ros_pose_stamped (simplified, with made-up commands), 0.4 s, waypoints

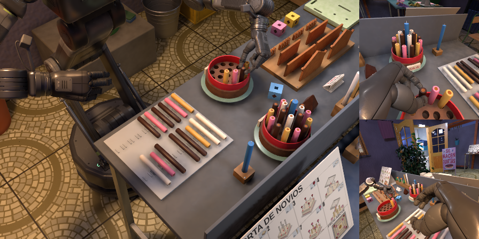R 411 -247 1157, -15 78 -61, 88 39 28, 24, tips 15 27 124, 23 66 126, 7 66 125, -10 40 66, -21 39 60. L 525 248 935, -11 -62 -77, -99 16 2, 8, tips 15 -31 125, 16 -62 126, 7 -45 63, -11 -43 56, -21 -40 52. Base. Camera 1104 -602 1932, -45 42 -79, 68 73 0
right_pose: {position: {x: 0.4113, y: -0.2474, z: 1.1568}, orientation: {x: -0.437, y: -0.783, z: -0.339, w: 0.285}}
right_gripper: {position: 0.0238}
right_thumb: {thumb_x: 0.0149, thumb_y: 0.0269, thumb_z: 0.1239}
right_index: {index_x: 0.0232, index_y: 0.0656, index_z: 0.1255}
right_middle: {middle_x: 0.0066, middle_y: 0.0659, middle_z: 0.1253}
right_ring: {ring_x: -0.0096, ring_y: 0.0400, ring_z: 0.0660}
right_little: {little_x: -0.0214, little_y: 0.0389, little_z: 0.0596}
left_pose: {position: {x: 0.5250, y: 0.2482, z: 0.9353}, orientation: {x: 0.614, y: -0.714, z: 0.212, w: 0.261}}
left_gripper: {position: 0.0079}
left_thumb: {thumb_x: 0.0151, thumb_y: -0.0305, thumb_z: 0.1245}
left_index: {index_x: 0.0158, index_y: -0.0619, index_z: 0.1256}
left_middle: {middle_x: 0.0065, middle_y: -0.0450, middle_z: 0.0628}
left_ring: {ring_x: -0.0105, ring_y: -0.0427, ring_z: 0.0562}
left_little: {little_x: -0.0214, little_y: -0.0399, little_z: 0.0523}
base: {forward: 0.0000, left: 0.0000, turn_left: 0.000}

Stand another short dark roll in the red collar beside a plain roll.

right_pose: {position: {x: 0.4114, y: -0.2474, z: 1.1568}, orientation: {x: -0.437, y: -0.783, z: -0.339, w: 0.284}}
right_thumb: {thumb_x: 0.0149, thumb_y: 0.0270, thumb_z: 0.1239}
right_middle: {middle_x: 0.0066, middle_y: 0.0652, middle_z: 0.1252}
right_little: {little_x: -0.0212, little_y: 0.0388, little_z: 0.0596}
left_pose: {position: {x: 0.5167, y: 0.2290, z: 0.9663}, orientation: {x: 0.594, y: -0.744, z: 0.203, w: 0.229}}
left_gripper: {position: 0.0111}
left_thumb: {thumb_x: 0.0151, thumb_y: -0.0282, thumb_z: 0.1244}
left_index: {index_x: 0.0150, index_y: -0.0651, index_z: 0.1248}
left_middle: {middle_x: 0.0066, middle_y: -0.0428, middle_z: 0.0699}
left_ring: {ring_x: -0.0105, ring_y: -0.0406, ring_z: 0.0620}
left_little: {little_x: -0.0215, little_y: -0.0389, little_z: 0.0574}
base: {forward: -0.0001, left: 0.0001, turn_left: 0.000}
